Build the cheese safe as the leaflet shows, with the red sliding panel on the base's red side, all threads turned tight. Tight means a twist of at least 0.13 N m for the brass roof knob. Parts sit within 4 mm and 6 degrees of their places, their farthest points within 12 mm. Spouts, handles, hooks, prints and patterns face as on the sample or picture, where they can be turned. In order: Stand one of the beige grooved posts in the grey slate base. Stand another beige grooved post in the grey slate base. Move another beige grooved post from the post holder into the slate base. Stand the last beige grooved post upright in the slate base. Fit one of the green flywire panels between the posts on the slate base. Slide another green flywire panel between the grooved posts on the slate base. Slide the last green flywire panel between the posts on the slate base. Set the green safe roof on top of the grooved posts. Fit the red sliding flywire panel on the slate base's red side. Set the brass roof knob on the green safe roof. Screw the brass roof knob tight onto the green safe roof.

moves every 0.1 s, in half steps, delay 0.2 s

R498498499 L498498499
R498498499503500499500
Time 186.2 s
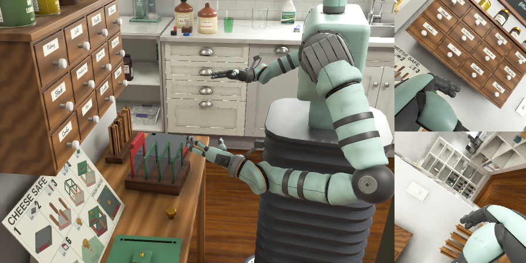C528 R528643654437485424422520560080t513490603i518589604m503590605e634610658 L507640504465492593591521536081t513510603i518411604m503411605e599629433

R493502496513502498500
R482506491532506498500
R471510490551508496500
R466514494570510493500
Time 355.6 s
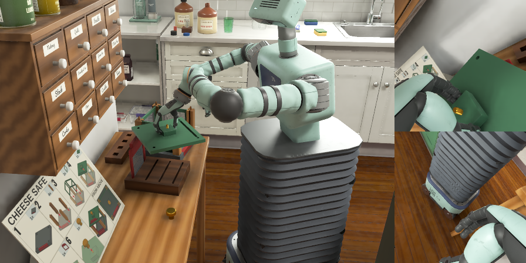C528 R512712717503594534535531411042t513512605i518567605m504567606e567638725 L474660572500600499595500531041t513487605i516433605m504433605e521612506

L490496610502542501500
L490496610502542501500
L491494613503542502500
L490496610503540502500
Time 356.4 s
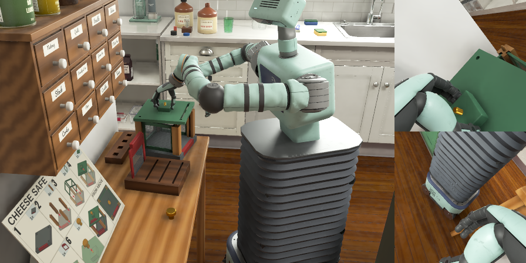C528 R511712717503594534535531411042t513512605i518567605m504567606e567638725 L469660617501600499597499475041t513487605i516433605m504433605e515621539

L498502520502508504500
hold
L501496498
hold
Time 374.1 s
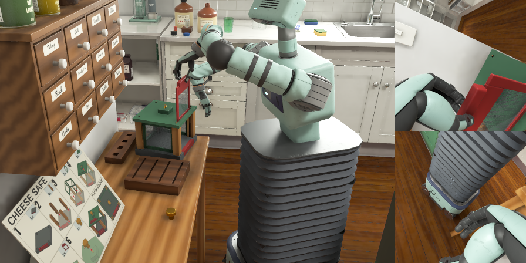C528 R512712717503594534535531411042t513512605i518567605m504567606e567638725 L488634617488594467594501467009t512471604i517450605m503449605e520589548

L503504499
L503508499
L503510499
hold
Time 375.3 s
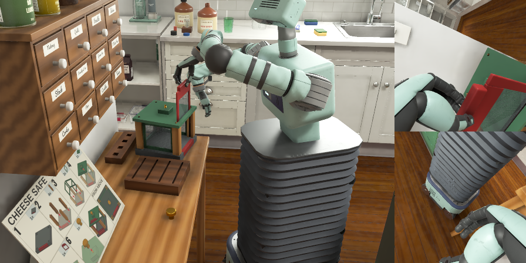C528 R512712717503594534535531411042t513512605i518567605m504567606e567638725 L488640617488594467594501467009t512471604i517450605m503449605e519594549

L503552499
L503558499
L504560498
L504556498
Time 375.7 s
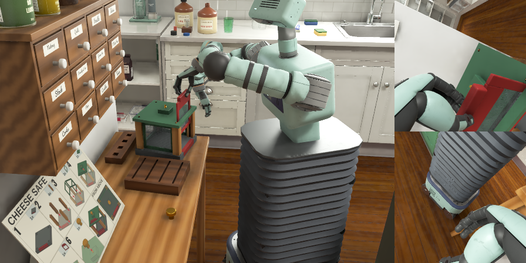C528 R512712717503594534535531411042t513512605i518567605m504567606e567638725 L488653617488594468595501468009t512471604i517450605m503449605e517600549

L503550499
L503536499
L503524499
L504516498
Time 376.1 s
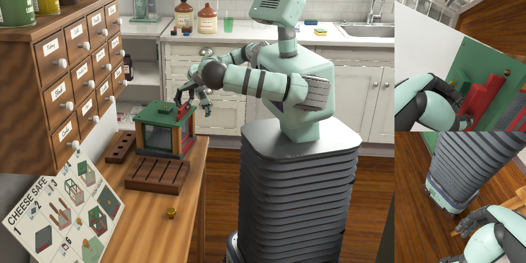C528 R512712717503594534535531411042t513512605i518567605m504567606e567638725 L488664617488594468595501468009t512471604i517450605m503449605e516607550

L504508498
hold
L501500498
hold
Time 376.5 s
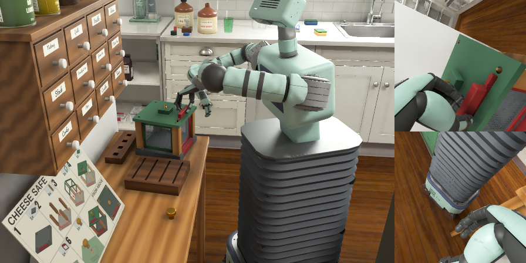C528 R512712717503594534535531411042t513512605i518567605m504567606e567638725 L488667617488594468595501468009t512471604i517450605m503449605e516609550

hold
R494490490499504497500t500505500i500497500m500497500 Lt502487496i500508497m500505498
R487480478499506497500t500510500i500492500m500491500 Lt501496499i500503499m500502499
R477466465497510498500t500513500i500488500m500487500 L501498498t500501500i500499500m500499500
R466456452496516495500t500508500i500491500m500491500 Lt500501500i500498500m500498500
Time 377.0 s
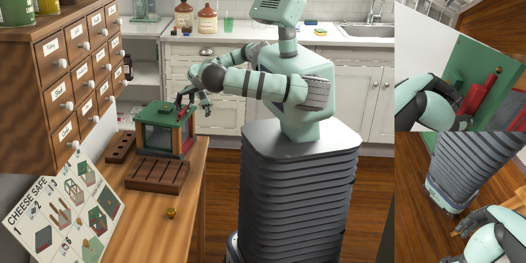C528 R510711715505594534533530411035t513516605i518564605m504564606e565636725 L488667617488594468595501468009t512472604i518450604m503449605e516609550

R455446438494522494500t500506499i500496499m500498499 Lt500501500i500498500m500498500
R450438428492524493500t499500500i500498500m500497500 L502496497t500502500i500498500m500497500
R449434425492524493500t500501499i500498499m500498499 L502490497t500506500i500494500m500494500
R448434427491524495500t501509497i499493498m500495498 L501486491500498500500t501512500i500488500m500489500
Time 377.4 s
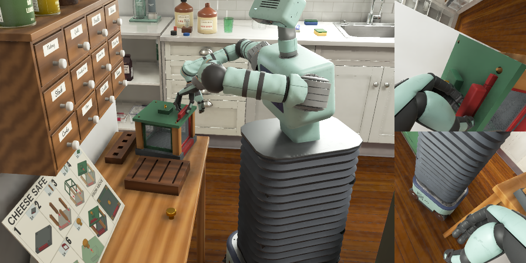C528 R502702704513595529522526406018t513524604i518555605m504556605e554630725 L488667617488594468595501468013t512473604i518448605m503447605e516609550

R450434428490526494500t500501500i500499500m500499500 L494484475503494499500t501516500i500484500m500486500
R448434427490526494500t500506499i500497500m500498500 L486484457504488498500i500489500e494500466
R447434424490524497500t499496501i500503501m500500501 L477490433505482499500
R449434425490524497500t500502500i500499500m500499500 L468496413508476498500m501497500
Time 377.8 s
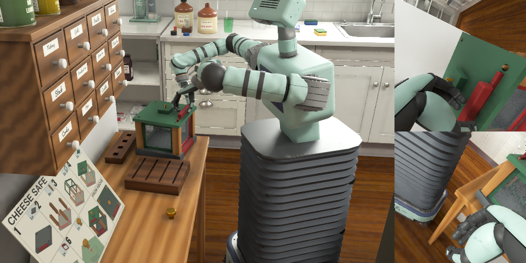C528 R489686686524595519503519402011t513528603i518552604m504553605e542624723 L486664612490594469596501473042t513488604i518433605m503433605e516607545

R449436425490526497500t501510497i500494498m500496499 L463500401508474498500
R448436427490526497500t500501500i500499500m500499500 L462502396508472498500i500499501
R448440427489526498500t499496501i500502501m500502500 L460504395510472499500
R447444424489526498500 L460504395509472501500
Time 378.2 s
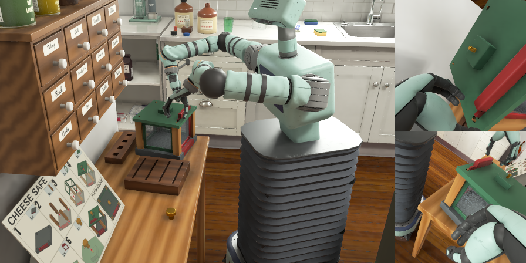C528 R479674671529595510487514402004t514533602i518549604m504550605e532624718 L479665594496596473599501489047t513491604i518431605m504431605e515607528

R447454422488526497500 L465506395507470500500
R445466421487526499500t500498501 L472510395509470501500
R447480424488526500500 L483518396508472502500
R453492430491524499500 L496528397508474502500
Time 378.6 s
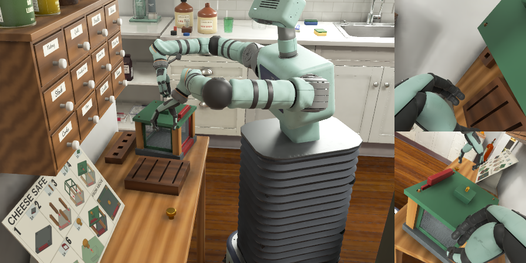C528 R466663654532595496468507405013t512527604i518552605m504553605e520628712 L470667571502598480599500511048t513491604i518430606m504430605e519609511

R465504446493518500500 L509536398508474502500
R478512463495514501500 L518540399508474502500
R491512480496508502500 L523544402508474502500
R499510495 L525546403508474502500
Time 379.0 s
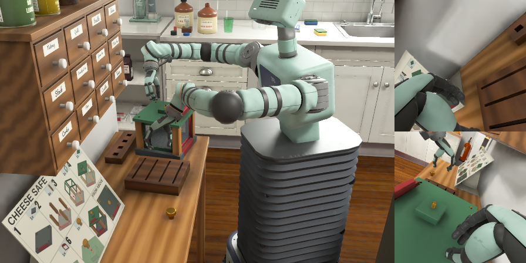C528 R456663639531594484453501412014t512526605i518552605m504553605e513633705 L470676546504599489594500534048t513491604i518430606m504430605e526614495

R501506498 L526546401507474504500
L526548401507474504500
L525548403507476504500
L524546409507478504500
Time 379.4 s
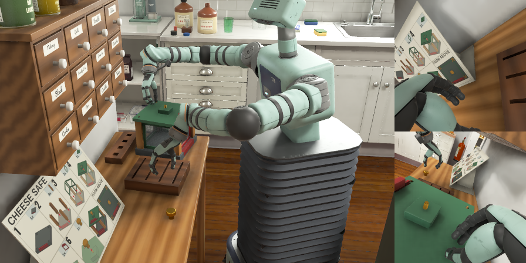C528 R455665638530594483452500412014t512526605i518552605m504553605e513635705 L475685527503600495587500550048t513491604i518430606m504430605e537619481

L521540426505480503500
L516534446503484502500
L511524467
L506514482499496502500
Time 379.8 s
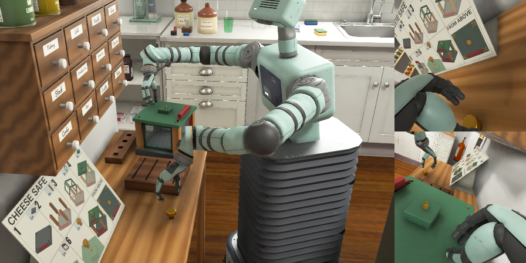C528 R455665638530594483452500412014t512526605i518552605m504553605e513635705 L479695509501600500578499563048t513491604i518430606m504430605e546624473

hold
hold
hold
hold
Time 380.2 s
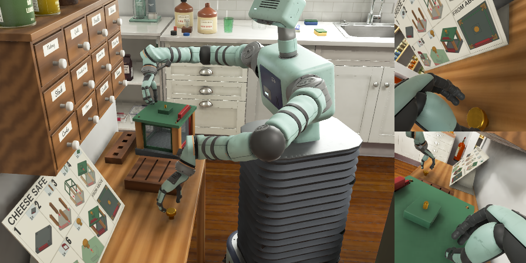C528 R455665638530594483452500412014t512526605i518552605m504553605e513635705 L480699506500600500576500565048t513491604i518430606m504430605e547625473

hold
R503498502
hold
hold
hold
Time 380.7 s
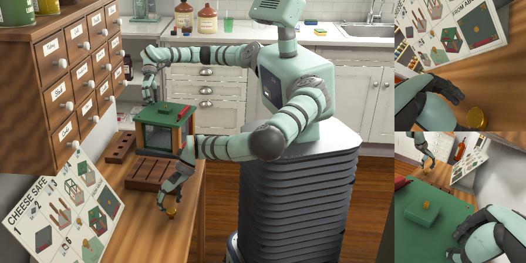C528 R455665639530594483452500412014t512526605i518552605m504553605e513635705 L480698506500600500576500565048t513491604i518430606m504430605e547625473

L503504499t500496501i500504500m500504501
L504512500500498500500t501489499i500506499m500503500
L504520500t500498500i500501500m500501500
L503526499502498501500t500495500i500504500m500502500
L503522499t499502500i500500501
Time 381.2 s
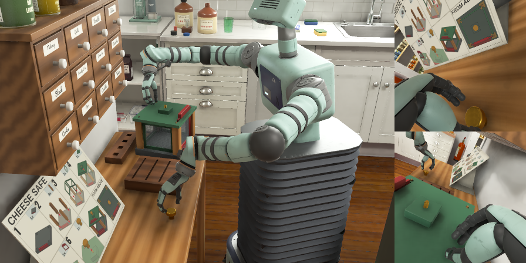C528 R455665639530594483452500412014t512526605i518552605m504553605e513635705 L480701506500600500575500566039t513485604i518435605m504433605e547627473

L503516499i500501500
R503496499 L503506499t500502500
hold
hold
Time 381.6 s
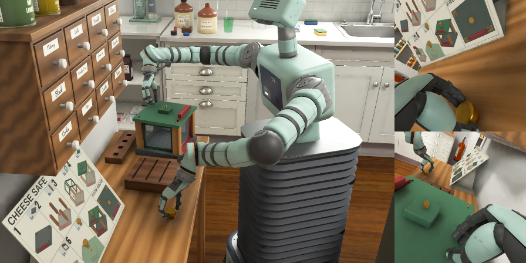C528 R455665638530594483452500412014t512526605i518552605m504553605e513635705 L480706506500600501575500567039t513486604i518435606m504435605e547629474

Lt500497500i500503500m500503500
Lt500495500i500505500m500505500
Li500505500
Lt500496500i500506500m500505500
Lt500496500i500501500m500505500
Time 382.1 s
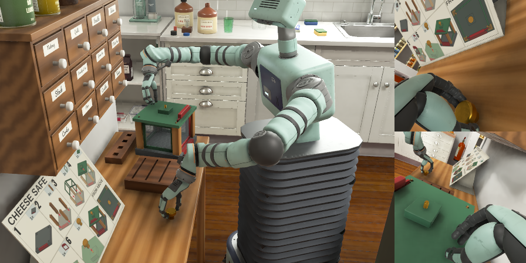C528 R455665638530594483452500412014t512526605i518552605m504553605e513635705 L480706506500600501575500567031t513483604i518439606m504439605e547629474

Lt500494499i500505499m500502499
Lt502477494i500515496m500506498
Lt504464485i499524491m500511496
Lt505462482i499526489m500513495
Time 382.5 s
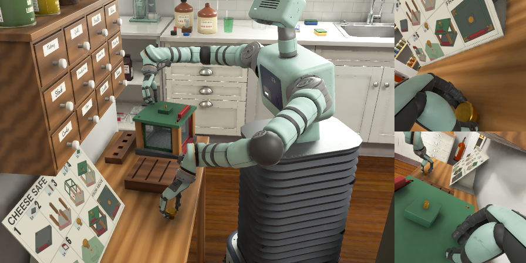C528 R455665639530594483452500412014t512526605i518552605m504553605e513635705 L480706506500600501575500567027t513481604i518441605m504441605e547629474

Lt505463483m500514495
L502496501t504467485i500525490m501513495
L501490505t503470488i501522492m501511496
L499482513500502500500t501476492i501518495m501508498
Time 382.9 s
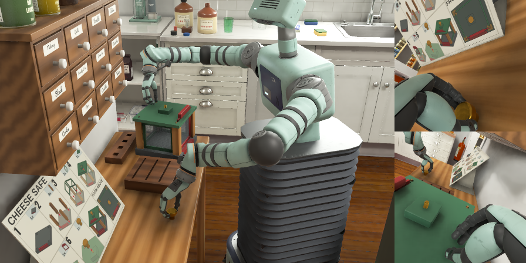C528 R455665638530594483452500412014t512526605i518552605m504553605e513635705 L480706506500600501575500567025t513479604i516442605m503442605e547629474

L498468531500506500500t500481494i499514496m500507498
L498454550500510500500t500485496i500512497m501505498e476480516
L496444570500512500500t500489498i500509498m501505499e468474523
L494438587500514500500t500491498i500508498m501504499e457476533
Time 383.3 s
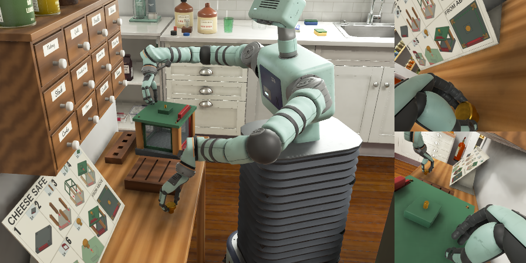C528 R455665638530594483452500412014t512526605i518552605m504553605e513635705 L479698515500600501578500562026t512480604i518442605m503441605e544626475

L492436595500516500500t501492498i499506498e452476541
L491434597500516500500t501491498i499506499m500503499
L492434600500516500500t501487497i499508498m500504499
L493436598500516500500t502480495i499512497m500506498
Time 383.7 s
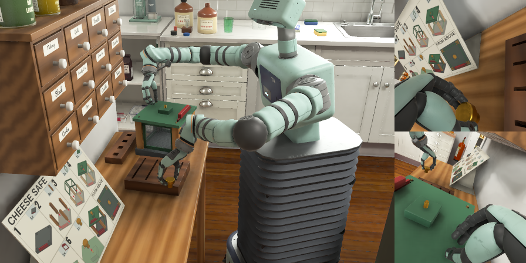C528 R455665639530594483452500412014t512526605i518552605m504553605e513635705 L477686533500600500584500554027t512482605i518442605m504441605e534620484

L493436598500518500500t503475492i499516495m500508497
L493436598502518501500
L493440601502516501500t502477493m500509497
L492446603503516499500t502478493
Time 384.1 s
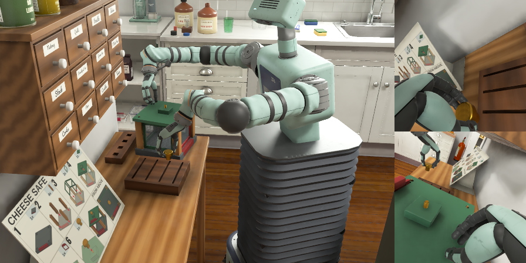C528 R455665639530594483452500412014t512526605i518552605m504553605e513635705 L475671558500600500591500541025t512480604i518442605m503442605e525614497

L491454604501518498500t502480494i499514496m501508498
L493460605500520500500t502482495i499512497m501507498
L494462608502520501500t501484496i500511497m501506498
L491464609502518501500t501486496i500510497
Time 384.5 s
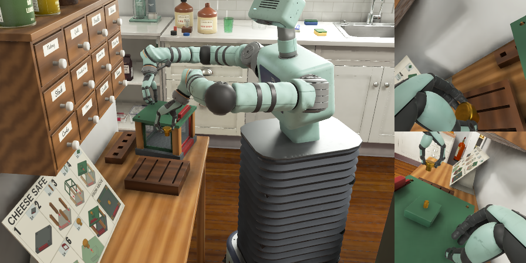C528 R455665639530594483452500412014t512526605i518552605m504553605e513635705 L473662582501600500596499528026t513480605i518442606m503442606e518608515

R504498498 L491464609502518501500t501487497i500509498m501505498
R504502498 L491466609502520501500t501488497
R501504498 L492470603502518504500t501485496
R501506498 L494478592502516504500t502482495i499512497m500506498
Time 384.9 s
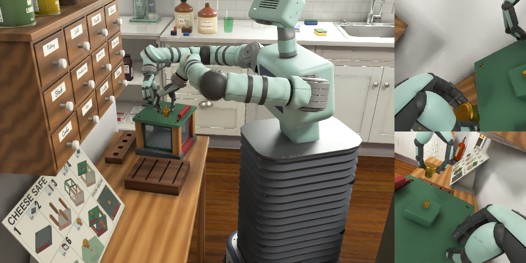C528 R455666639530594483452500412014t512526605i518552605m504553605e513635705 L470656604502600500599498516026t512481605i518442606m504442605e515607535

R504508498 L495488571502514501500t502481495m500507498
R504506498 L496498549502510501500t502480494i499513496
R504506498m499500501 L498504527
R503508499 L499508509t502481495
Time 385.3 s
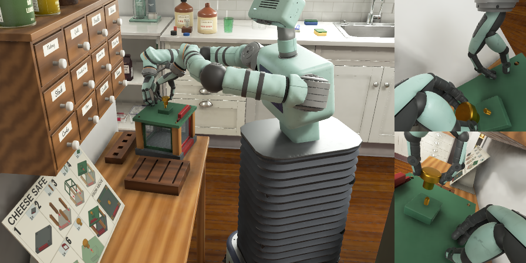C528 R455667638530594483452500412013t512526605i518552605m504552604e513636705 L469653621501600500600499506026t512480604i518442606m504442605e516608550

Rm499501502
hold
Rm500503503 Lt502482495i498511497
hold
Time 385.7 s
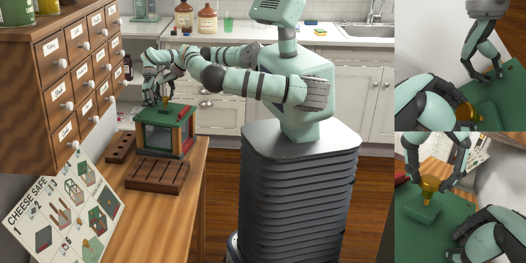C528 R455668638530594483452499412013t512526605i518552605m503551603e513636705 L469655622501600501600499505026t512481604i518443605m504442605e517609552

Rm500504504 Lt502483496m500506498
L499498502t502484496
Rm499504504 L498498503i500511497
Rm499505503 L501498503
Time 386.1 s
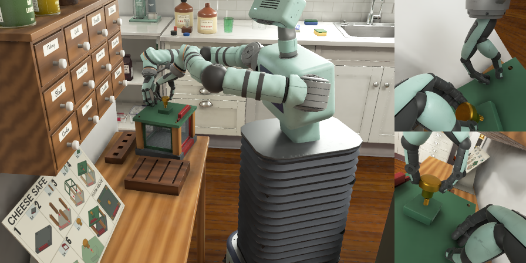C528 R455667638530594483452499412013t512526605i518552605m504551604e513636705 L469655623501600501600499505026t513481605i517442605m503442605e517609552

Rm499505503
Rm499506503
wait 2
Rm499507504 L500498500
L500500500
L501502498
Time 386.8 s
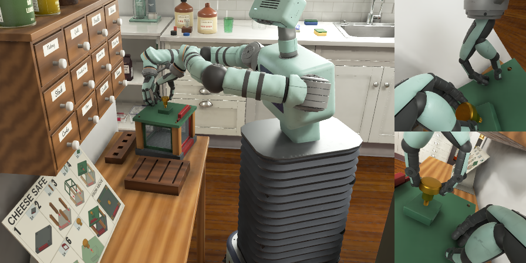C528 R455667638530594483452499412013t512526605i518552605m503551605e513636705 L468655623501600501600499505026t513481605i518442606m503442605e517610553

Rm499508504 L501506498
L501508498
L501506498
L501504498
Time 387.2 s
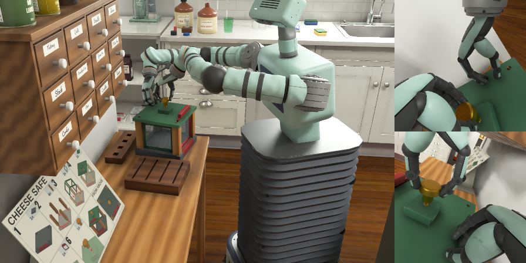C528 R455667638529594483452499412013t512526605i518552605m503551605e513636705 L468657623501600501600499505026t513481605i518442606m503442605e517611553

Rm499509504 L503504499
hold
Rm500509503
hold
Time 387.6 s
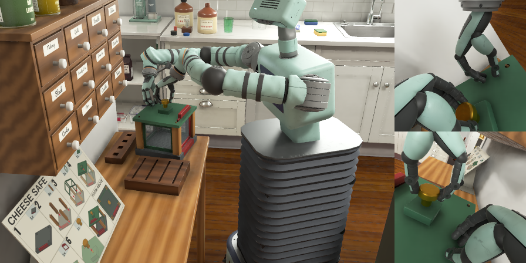C528 R455667638529594483452499412013t512526605i518552605m504552605e513636705 L468658623500600501600500505026t513481604i518442606m503442605e517612553

Lt501483496m501506498
Rm499509504 L501500498500502500500
hold
L501500498500512500500
Rm499510504 L503500499500552500500
L504500498501592498500
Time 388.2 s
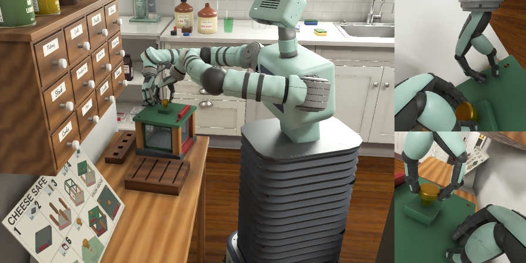C528 R455667638529594483452499412013t512526605i518552605m503552605e513636705 L468658623500600501600500503026t513481605i518443605m504442605e516612552

L504500498501610498500
L504500498500614500500
L503500495500614500500
Rm499510505 L501500494502614501500
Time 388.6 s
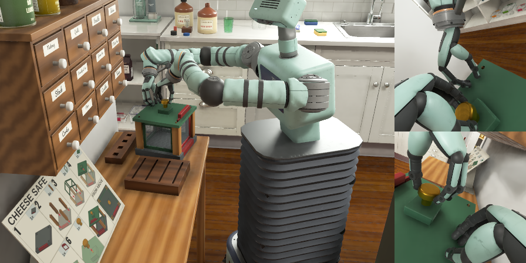C528 R455667638530594483452499412013t512526605i518552605m503552605e513636705 L469658623502600499572498431026t513480605i518442606m504441605e515621540

L500500496502614501500
L500500496501606498500e513486584
L502500497501566498500
L502500497502522501500
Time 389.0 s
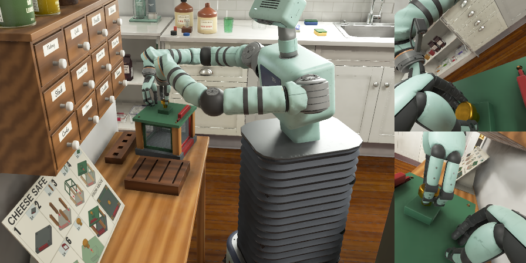C528 R455667638529594483452499412014t512526605i518552605m503553605e513636705 L469659623501600499506499400026t513480605i518442606m504441605e516624549

hold
L502500497500500500500
L501498498
hold
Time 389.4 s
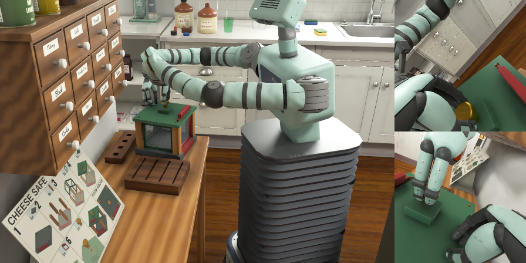C528 R455667638529594483452499412014t512526605i518552605m503552605e513636705 L469659623501600500487500401026t513480605i518442606m504441605e517623552

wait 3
Rm499510503
hold
hold
Lt500485496
L501500498500498500500t500493498i499505499m500503499
L501500498500496500500t500501500i500499500m500499500
